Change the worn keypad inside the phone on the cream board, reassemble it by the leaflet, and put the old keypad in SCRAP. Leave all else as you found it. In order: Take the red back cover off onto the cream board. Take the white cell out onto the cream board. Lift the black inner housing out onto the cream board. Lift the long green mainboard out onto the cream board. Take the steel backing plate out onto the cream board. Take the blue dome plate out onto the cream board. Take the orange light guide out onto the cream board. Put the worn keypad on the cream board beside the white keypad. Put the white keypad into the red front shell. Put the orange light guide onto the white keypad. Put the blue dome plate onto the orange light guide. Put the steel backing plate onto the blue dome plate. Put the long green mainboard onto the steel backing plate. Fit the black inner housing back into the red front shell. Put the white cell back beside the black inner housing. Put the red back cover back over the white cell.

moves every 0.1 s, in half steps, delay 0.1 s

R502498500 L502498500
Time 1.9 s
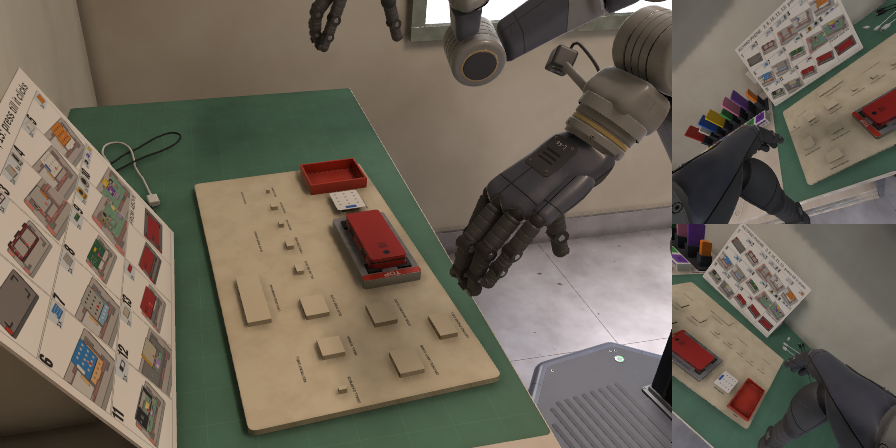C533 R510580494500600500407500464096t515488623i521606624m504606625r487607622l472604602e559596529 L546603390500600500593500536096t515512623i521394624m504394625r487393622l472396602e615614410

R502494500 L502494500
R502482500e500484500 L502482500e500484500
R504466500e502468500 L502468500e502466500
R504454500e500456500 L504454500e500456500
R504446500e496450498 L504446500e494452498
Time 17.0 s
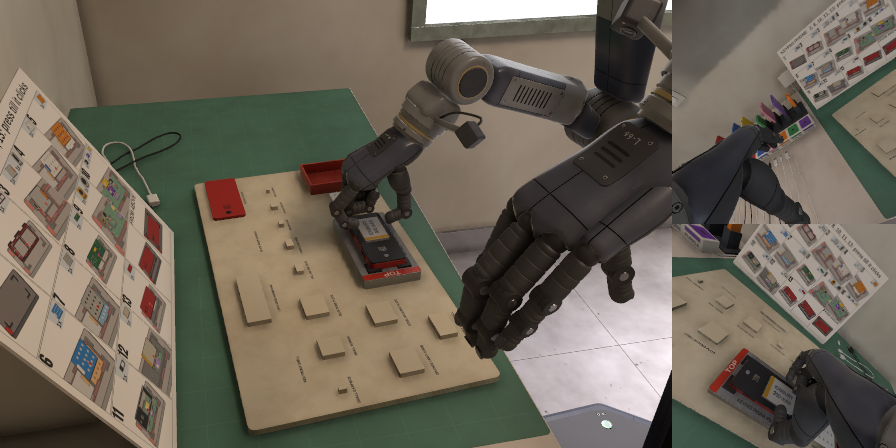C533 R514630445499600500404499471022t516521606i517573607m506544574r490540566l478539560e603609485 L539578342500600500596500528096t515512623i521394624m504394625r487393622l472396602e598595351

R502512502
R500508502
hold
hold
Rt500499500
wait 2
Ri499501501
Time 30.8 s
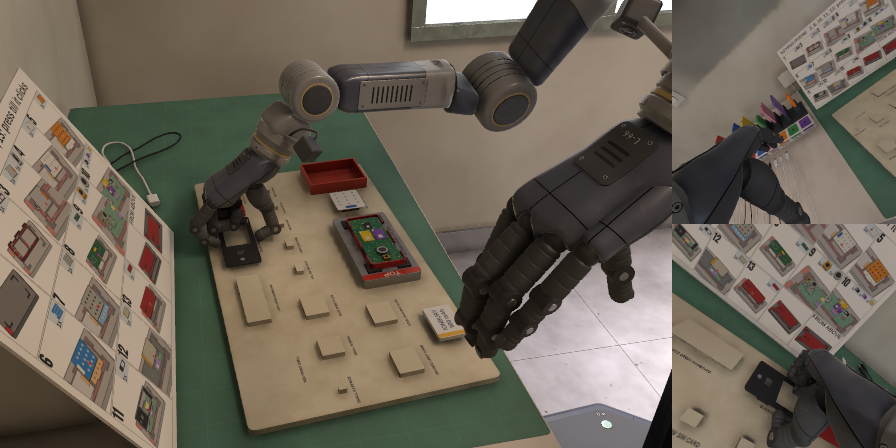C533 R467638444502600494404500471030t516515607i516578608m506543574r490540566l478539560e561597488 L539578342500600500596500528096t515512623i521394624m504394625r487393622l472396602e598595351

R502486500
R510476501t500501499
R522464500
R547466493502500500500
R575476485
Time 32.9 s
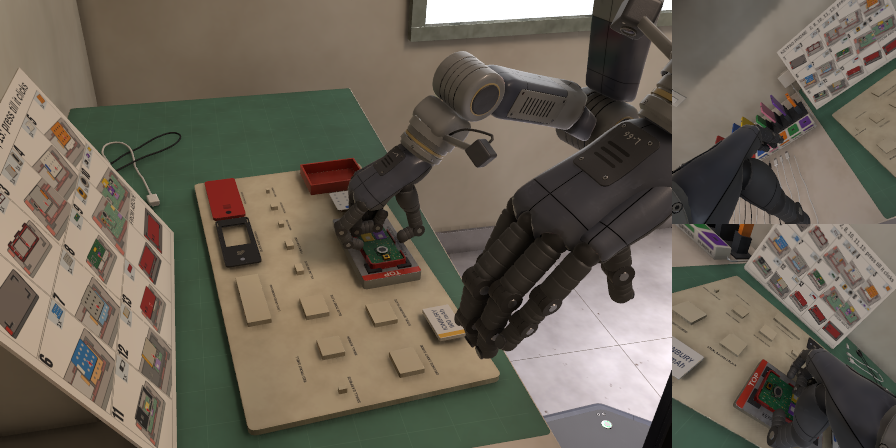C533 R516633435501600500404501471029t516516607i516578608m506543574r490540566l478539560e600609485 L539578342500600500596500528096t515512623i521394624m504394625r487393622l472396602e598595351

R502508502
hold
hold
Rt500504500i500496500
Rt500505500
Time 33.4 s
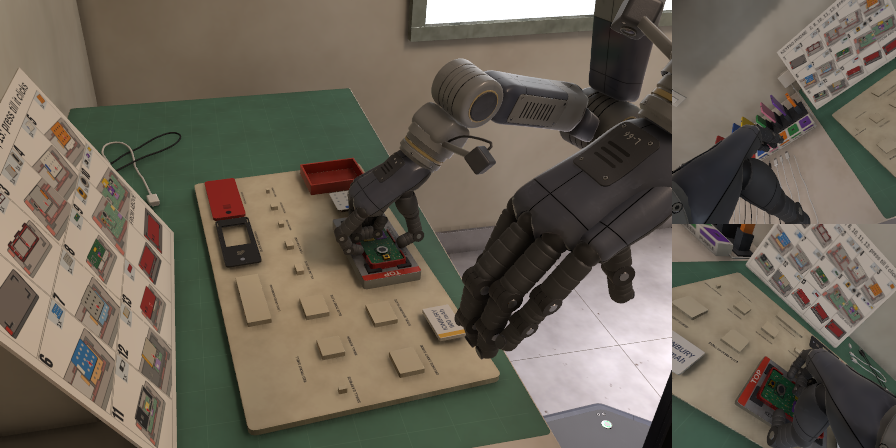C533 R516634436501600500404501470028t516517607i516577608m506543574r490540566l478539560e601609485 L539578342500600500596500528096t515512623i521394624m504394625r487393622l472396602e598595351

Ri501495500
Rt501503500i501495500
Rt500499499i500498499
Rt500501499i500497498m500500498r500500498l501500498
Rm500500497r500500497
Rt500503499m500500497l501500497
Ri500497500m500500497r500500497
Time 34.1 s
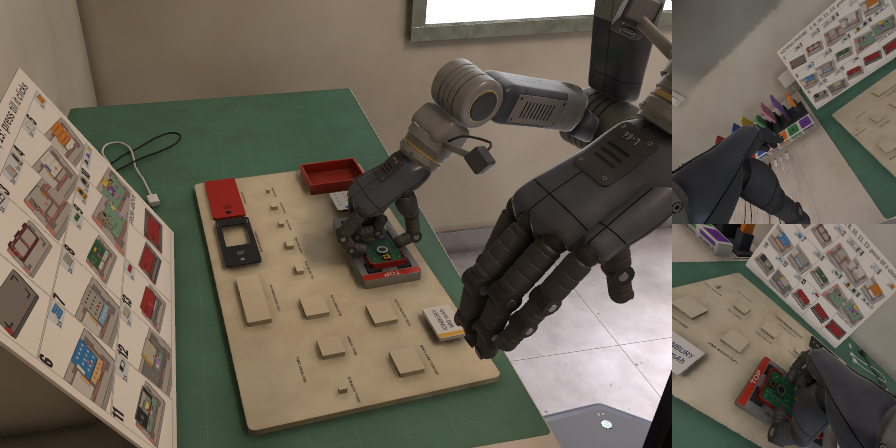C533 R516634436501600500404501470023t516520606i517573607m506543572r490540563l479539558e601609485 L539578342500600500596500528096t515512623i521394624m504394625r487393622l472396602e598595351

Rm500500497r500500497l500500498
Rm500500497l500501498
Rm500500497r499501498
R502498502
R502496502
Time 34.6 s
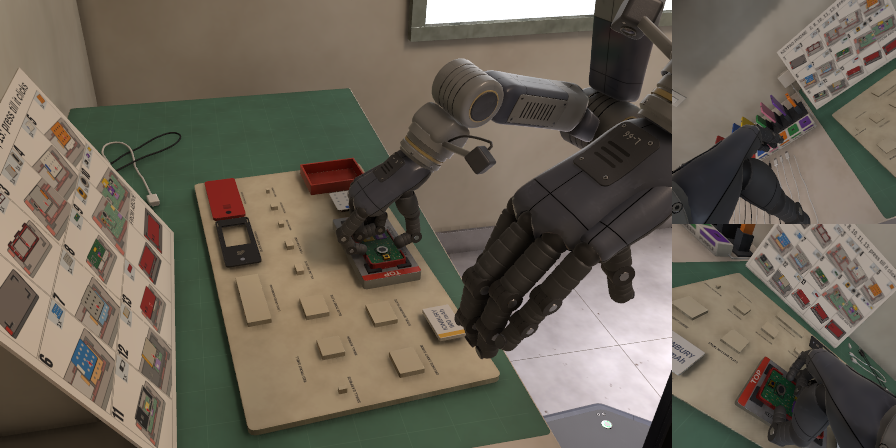C533 R516634436501600500405501470023t516520607i516573608m506543567r490541560l479540555e601609485 L539578342500600500596500528096t515512623i521394624m504394625r487393622l472396602e598595351

R502492502m500501499r500501499l500501499
R502488502
R502486500
R500486500
R488482493
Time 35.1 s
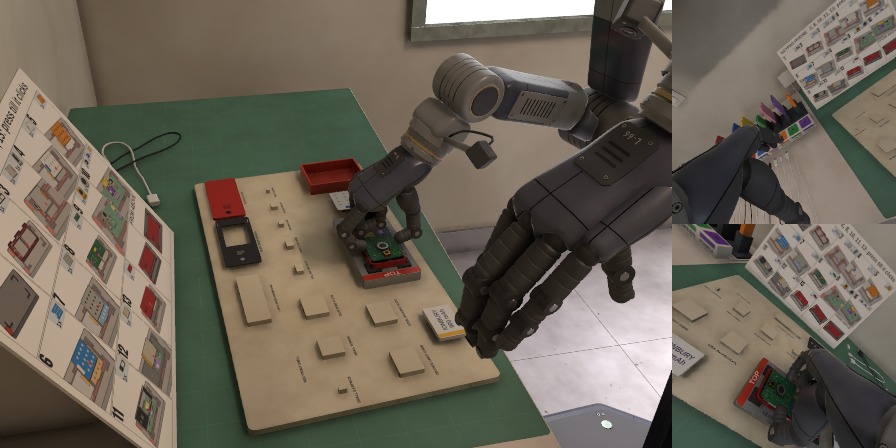C533 R516632436501600500405501470023t516520606i516574608m506544566r490542559l478541554e600609485 L539578342500600500596500528096t515512623i521394624m504394625r487393622l472396602e598595351

R473480482
R452488466
R433496453e400482499
R424500448
R420502446500502502500
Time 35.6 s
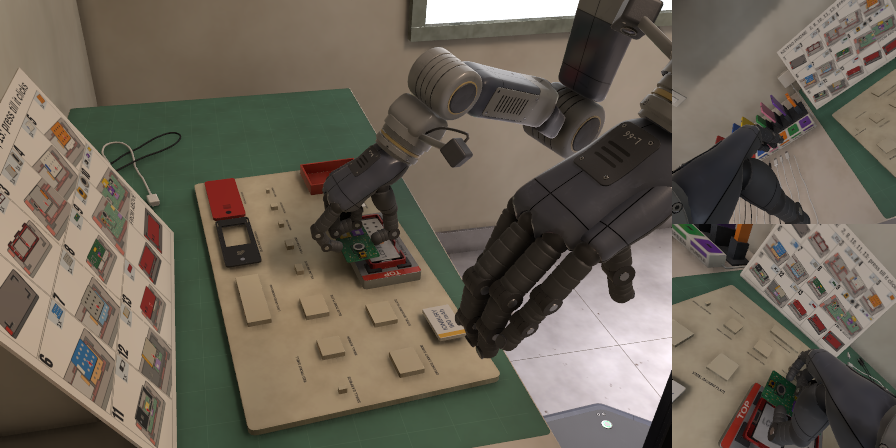C533 R504629427502600501405502470023t516520606i516574608m506544566r490542559l478541554e578606485 L539578342500600500596500528096t515512623i521394624m504394625r487393622l472396602e598595351

R420502442
R422502442
R426508449
R435516455
R456524471
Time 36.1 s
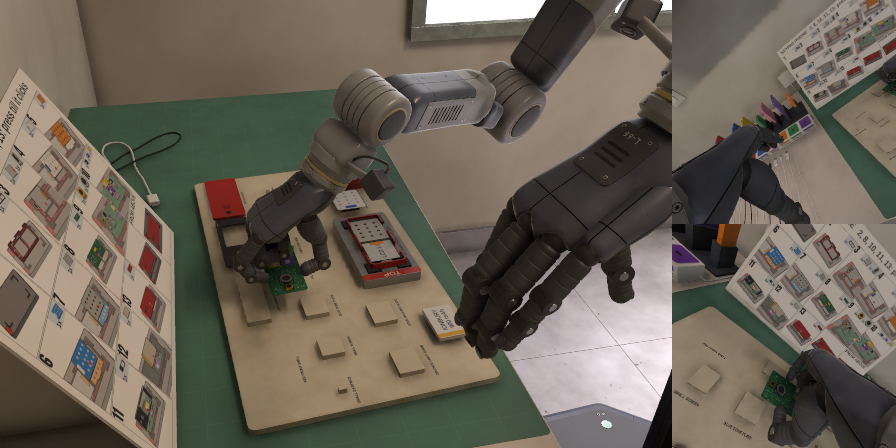C533 R482631412501600501404502471023t516520606i516574608m506544566r490542559l478541554e558595476 L539578342500600500596500528096t515512623i521394624m504394625r487393622l472396602e598595351

R477528484498500504500
R492522495
R502514500
R504510502
R502508502t500501500i500497499
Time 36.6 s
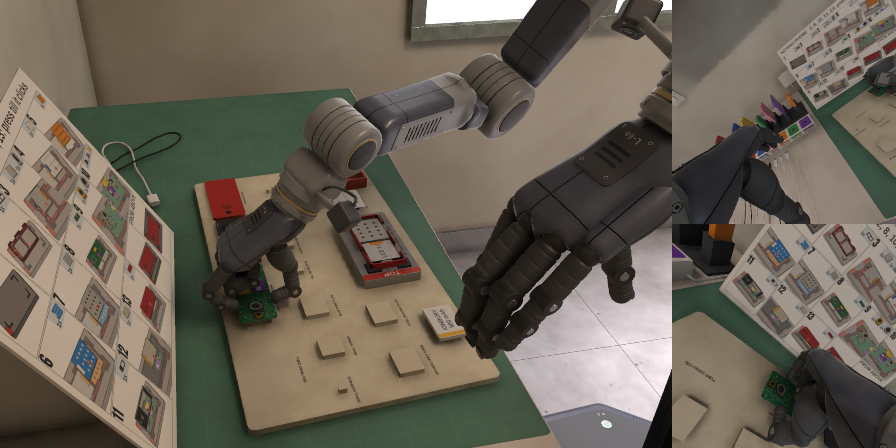C533 R477637409500600500404500471023t516520606i516574608m506544566r490542559l478541554e557594474 L539578342500600500596500528096t515512623i521394624m504394625r487393622l472396602e598595351

Ri500499500
Rt500499500i500501500
Rt499498500i500503500
Rt499496500i500504500
Ri499503500
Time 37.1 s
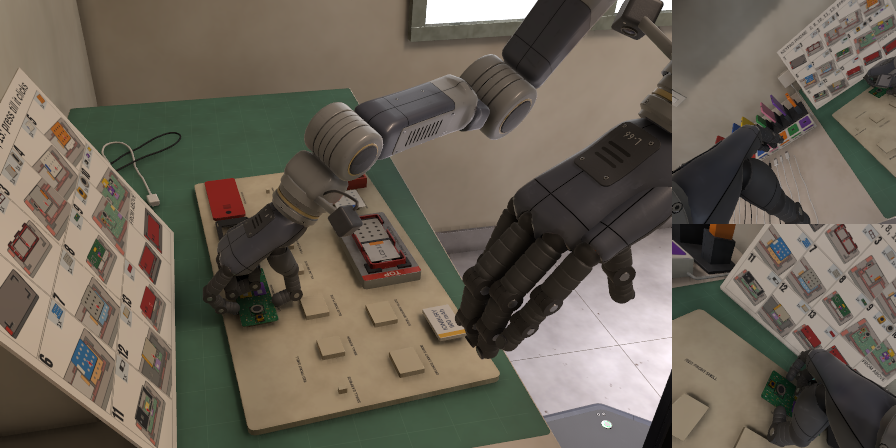C533 R477638409500600500404500471026t516519606i516575608m506544566r490542559l478541554e557594474 L539578342500600500596500528096t515512623i521394624m504394625r487393622l472396602e598595351

Rt500498500m500500503r500500502l500500502
Ri500501500m500499505r500500503l501498503
Rm500500506r500501503l500499503
Rm500500505r500500502l501499503
Rr500500502l500499502
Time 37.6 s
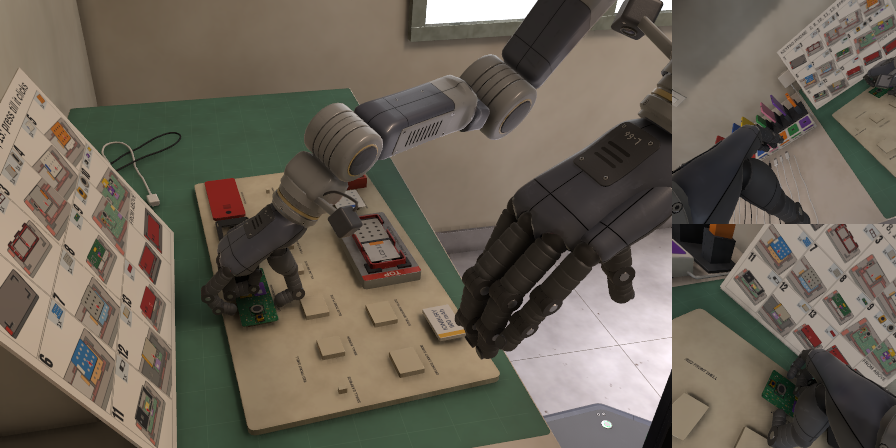C533 R477638409500600500404500471029t516517607i516578608m506544571r490542562l478540557e557594474 L539578342500600500596500528096t515512623i521394624m504394625r487393622l472396602e598595351

Rm500500502r500500502l500500502
Rr500500502l500500502
Rr500499501
R502492500r500499501
R504482502t501504500i500496500r500499501
R511470513t500502500i500498500l501500499
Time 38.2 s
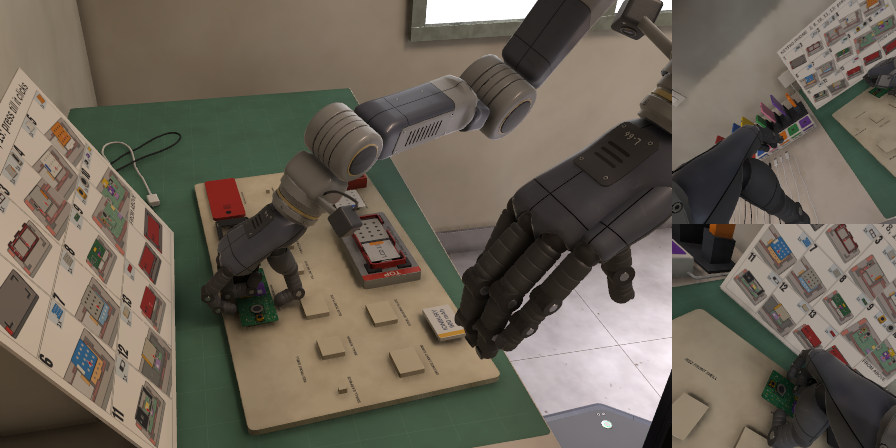C533 R477637409500600500404500471029t516517607i516578608m506544574r490541565l478539560e557594474 L539578342500600500596500528096t515512623i521394624m504394625r487393622l472396602e598595351

R522464526t500503499i500497499m500500497r500500498l501500497
R543470547498500498500t500500499i500499500m500499500r500500501l501500500
R563482569496500498500t500502499i500497499m500500499r500500499l500500499e555538548
R572490579496500498500t501501500i500498500m500500502r500500502l500500501
R574494582494500496500m500500501r500500501
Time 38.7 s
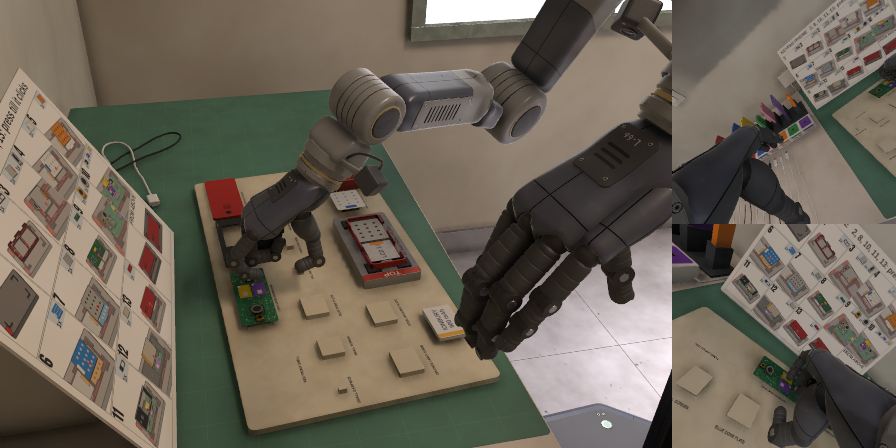C533 R488630420500600498404500471023t516520606i517573607m506543573r490541565l479539559e569602484 L539578342500600501596500528096t515512623i521394624m504394625r487393622l472396602e598595351

R572496581494500496500l500500501
R572498581494500496500t500501500i500498500r500500499
R571500577496500496500i500500501r500499500
R565504571496500496500i500501500
R546512553498498498500t500499500i500501500r500500501
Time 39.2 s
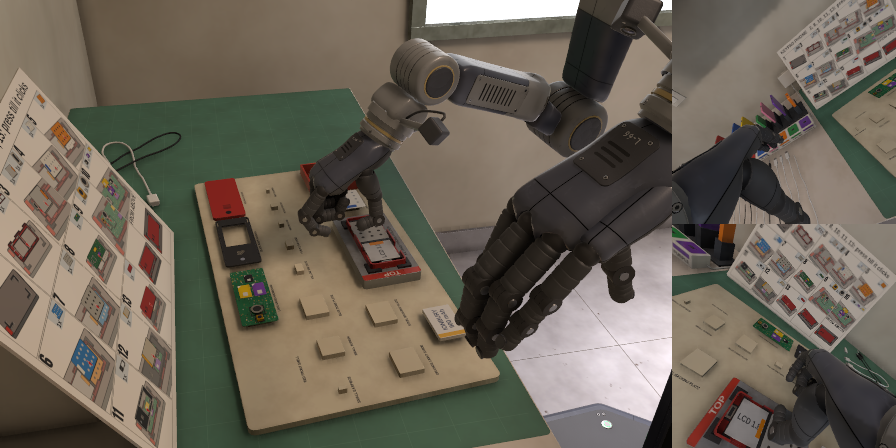C533 R507629441503600493404501471021t517521606i517572608m506543574r490540566l479539559e596609486 L539578342500600501596500528096t515512623i521394624m504394625r487393622l472396602e598595351

R530518534
R515514515
hold
hold
hold
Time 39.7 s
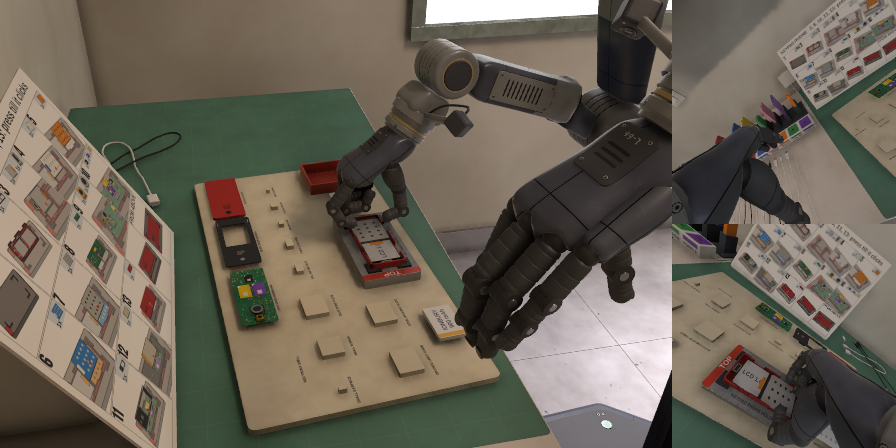C533 R513632448504600492404501471023t517521606i517573607m506543574r490540566l479539559e603609485 L539578342500600500596500528096t515512623i521394624m504394625r487393622l472396602e598595351

hold
R502508500
R502514500
R500512502
R500508502
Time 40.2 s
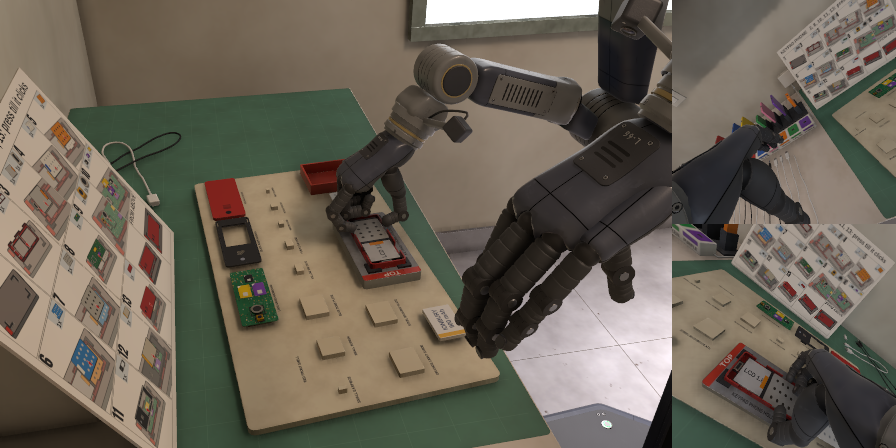C533 R513634447504600493404501471023t517520606i517573607m506543574r490540566l479539559e604609484 L539578342500600500596500528096t515512623i521394624m504394625r487393622l472396602e598595351

hold
hold
hold
Ri500501501
R502500500t499496501i499506501
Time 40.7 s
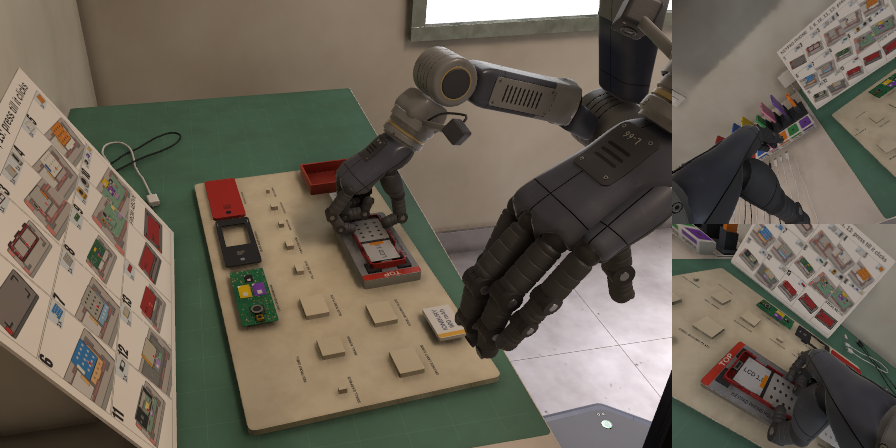C533 R513634447504600492404501471022t517520606i517572607m506543574r490540566l479539559e604609484 L539578342500600500596500528096t515512623i521394624m504394625r487393622l472396602e598595351

R502496500i499507501
R502494500i499507501
Rt500499500i500501500
hold
R502502502i500498500
R502504502
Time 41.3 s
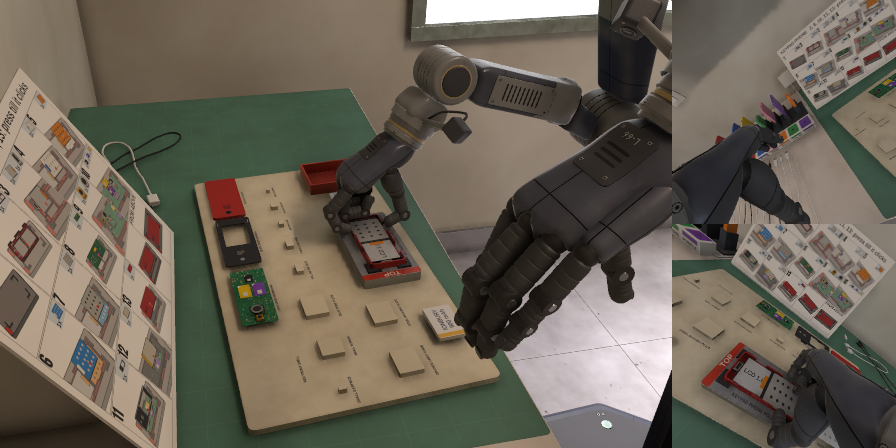C533 R513634447504600492404501471029t516517607i516578608m506543574r490540566l479539559e604609484 L539578342500600500596500528096t515512623i521394624m504394625r487393622l472396602e598595351

hold
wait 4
Rt500502500i500499500
Rt500503500i500496499m500500499r500500498l500500499
Ri500499500m500500501r500500499l501500500
Rt500503499i500497499m500500499l500500499
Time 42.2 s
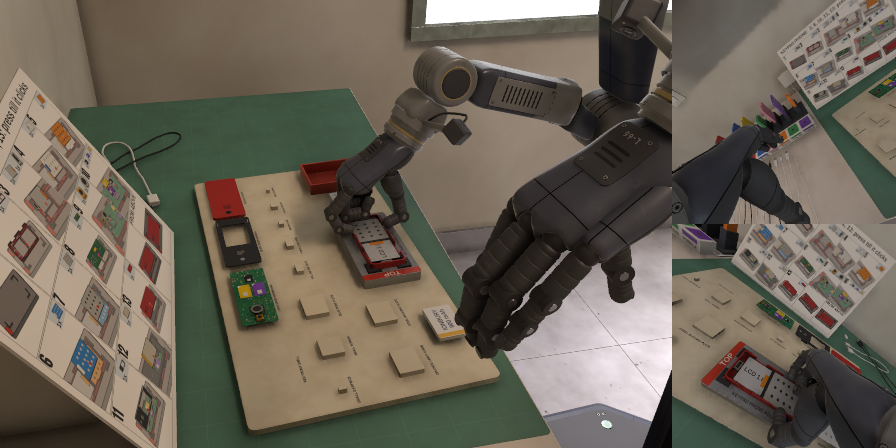C533 R513634447504600492404501471025t516519607i516575608m506543574r490540565l479539559e604609484 L539578342500600500596500528096t515512623i521394624m504394625r487393622l472396602e598595351

Rt500501500i500498500m500500501r500500501l500500501
Rm500500499
Rt500502499i500496499m500500497r500500498l500500498
Rr500500497l501500497
Rt501504499m500500497
Rm500500497r500500497l501501498
Rm500500497r500500497l500500498
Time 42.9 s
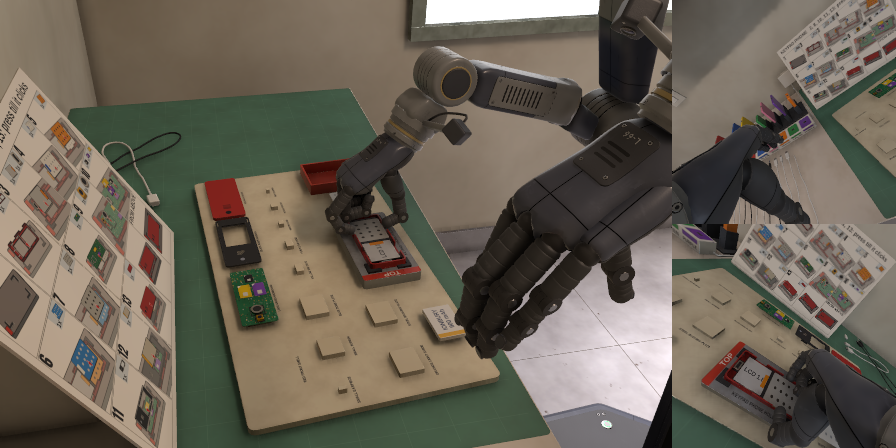C533 R513634447504600492404501471024t516520606i516574607m506543570r490540563l479539557e604609484 L539578342500600500596500528096t515512623i521394624m504394625r487393622l472396602e598595351

Rt500504499m500500497l500500498
Rm500500497r500500497l500500498
Rt500503499l500501498
Rt500502499i500497499m500501499r499501499
R502498500i500498499r499502500
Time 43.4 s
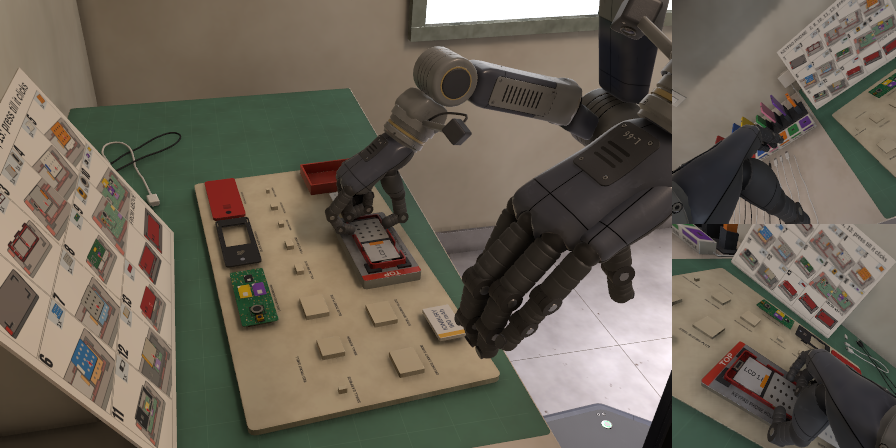C533 R513634447504600492404501471024t516520607i516574607m506544566r491540559l479540553e604609484 L539578342500600500596500528096t515512623i521394624m504394625r487393622l472396602e598595351

R502496500m500500501l500500501
Rm500500502r500501501
R500496500t500501500i500498500l500500502
Rm500500502r500499502
R502496500
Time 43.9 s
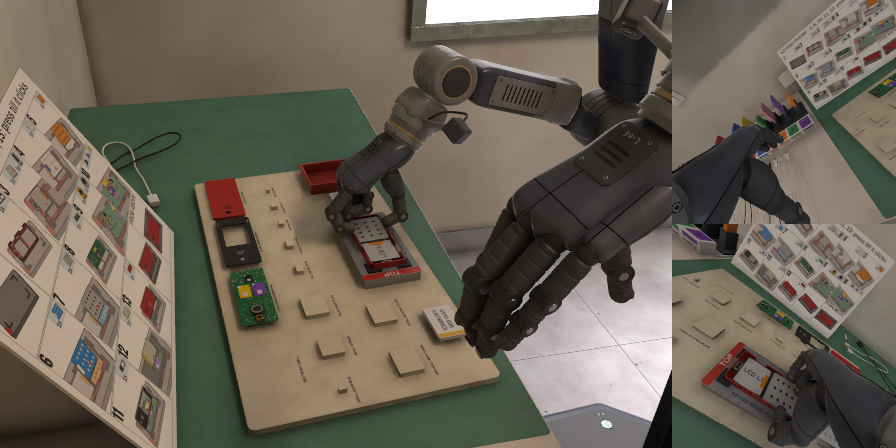C533 R513634447504600492404502471024t516520607i516574608m506544568r490542560l478541555e604609484 L539578342500600500596500528096t515512623i521394624m504394625r487393622l472396602e598595351

R502496502l501499501
R502494502m500500501
R502494502
R502494500
R502492500
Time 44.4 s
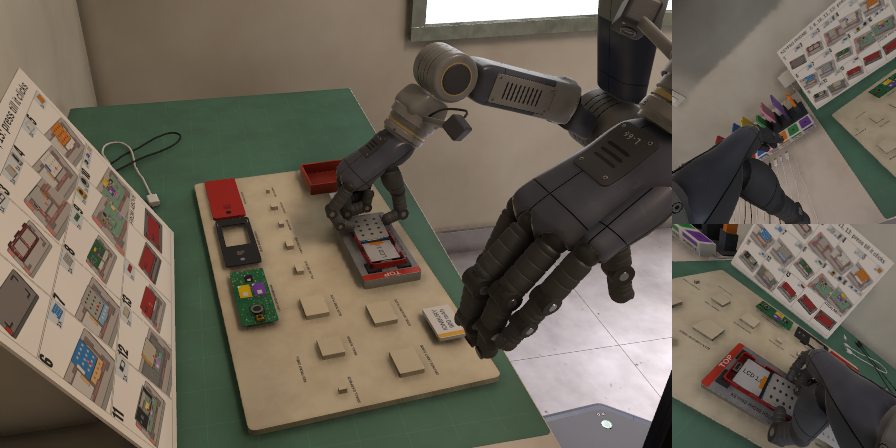C533 R513633447504600492404502471024t516520607i516574608m506544569r490541562l479540556e604609484 L539578342500600500596500528096t515512623i521394624m504394625r487393622l472396602e598595351

R500488500
R501486492
R504484476
R505486452498502500500
R507494424
